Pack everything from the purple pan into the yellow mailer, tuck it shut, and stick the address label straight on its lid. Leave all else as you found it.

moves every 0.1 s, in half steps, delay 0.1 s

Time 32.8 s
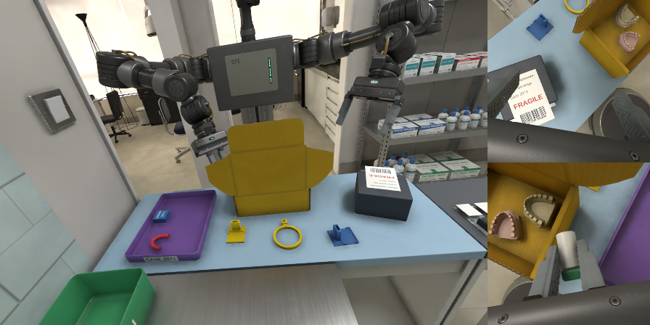C529 R475589394531587461422500438021e398506434 L568562386455584470445500584110e640506453

R577498498498458500500
R577498498498458500500
R575500497500460498500
R577500498500460498500
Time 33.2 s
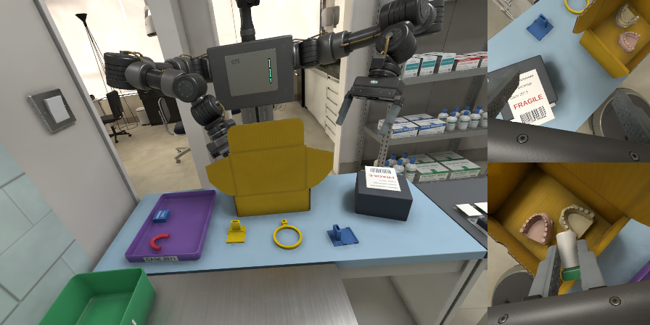C529 R490589393541587471442500418021e406508430 L568562386455584470445500584110e640506453

R575500497500460500500
R574498499500460500500
R575498497500460500500
R574500499500460500500e567498485
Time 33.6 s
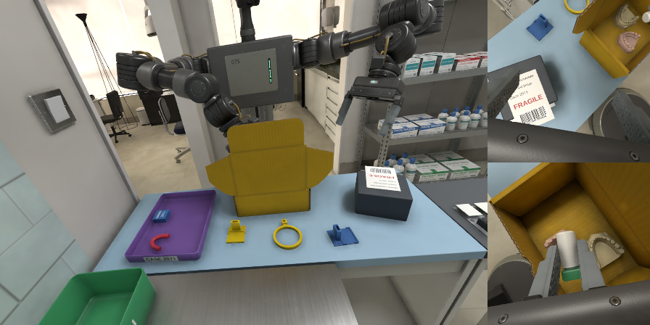C529 R505589393547587484467500406021e418509427 L568562386455584470445500584110e640506453

R574504499500460500500e573500487
R570512498500460498500e573506488
R558538499500468498500
R537564499498478500500
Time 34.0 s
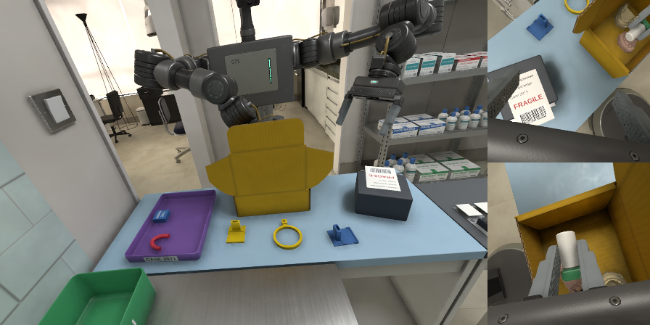C529 R519592392550587497493501400021e433510424 L568562386455584470445500584110e640506453

R518582500
R504582499
R498566501500500500500
R498548501
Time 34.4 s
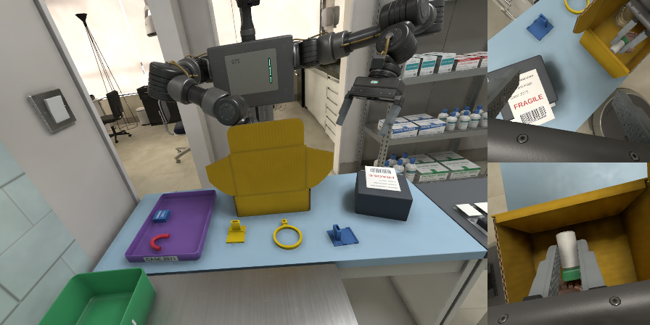C529 R521607392550587499498500400021e437521423 L568562386455584470445500584110e640506453

R500530500
R502522500
hold
R500504500500500500510
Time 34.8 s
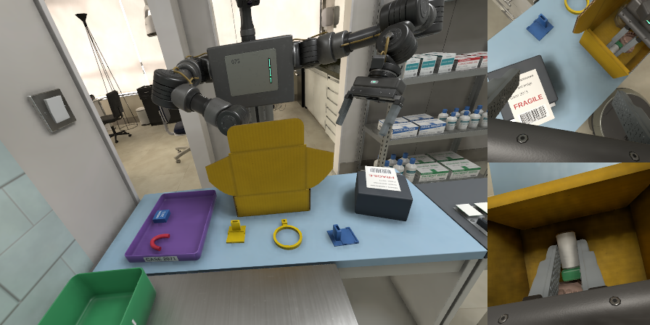C529 R522612392550587499498500400021e438525423 L568562386455584470445500584110e640506453

hold
hold
hold
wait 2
R498474500
